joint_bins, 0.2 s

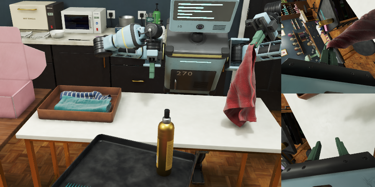R joints 144 52 -74 121 101 -105 -19, 458 -227 992, 27 0 -96, -96 1 -27, 45. L joints 151 45 -70 92 92 -69 84, 613 170 1199, 70 -50 -51, -12 62 -77, 3. Torso joints 263. Base. Camera 1688 -160 1477, -90 -9 -43, -10 99 1

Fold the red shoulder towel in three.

128 128 128 128 128 128 128 104 136 121 123 136 103 129 163 8 128 128 128 128
